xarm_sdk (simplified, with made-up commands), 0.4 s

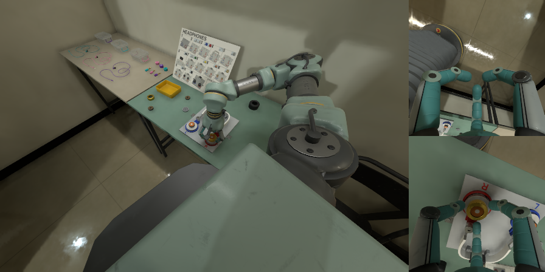R 330 -319 47, 0 0 -100, 100 1 0, 50, tips 0 -33 146, 29 17 146, -29 16 147. L 314 369 199, 0 0 -100, 42 91 0, 22, tips 0 19 133, 17 -10 132, -17 -9 133. Base. Head -41 55. Camera 78 -47 584, 42 -37 -82, -66 -75 0
right.set_servo_cartesian([330.1, -319.1, 47.0, -180.0, 0.0, 90.7])
right.set_gripper_position(301)
right.move_thumb(0.0, -33.1, 146.2)
right.move_index(28.8, 16.7, 146.4)
right.move_middle(-28.8, 16.5, 146.7)
left.set_servo_cartesian([314.3, 369.3, 199.4, -179.9, 0.0, 154.9])
left.set_gripper_position(133)
left.move_thumb(0.0, 19.1, 132.6)
left.move_index(16.7, -9.5, 132.4)
left.move_middle(-16.7, -9.3, 132.9)
base.move(0.0, 0.0, 0.0)
head.move(-41.2, 55.4)

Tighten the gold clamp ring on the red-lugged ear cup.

right.set_servo_cartesian([330.1, -319.2, 42.7, -180.0, 0.0, 97.5])
right.set_gripper_position(302)
right.move_thumb(0.0, -32.4, 146.1)
right.move_index(28.8, 16.8, 146.4)
right.move_middle(-29.0, 16.4, 146.7)
left.set_servo_cartesian([314.2, 369.3, 199.4, -179.9, 0.0, 154.9])
left.set_gripper_position(134)
left.move_thumb(0.0, 18.1, 132.7)
left.move_index(16.8, -9.6, 132.4)
left.move_middle(-16.4, -9.1, 132.8)
head.move(-41.0, 55.4)
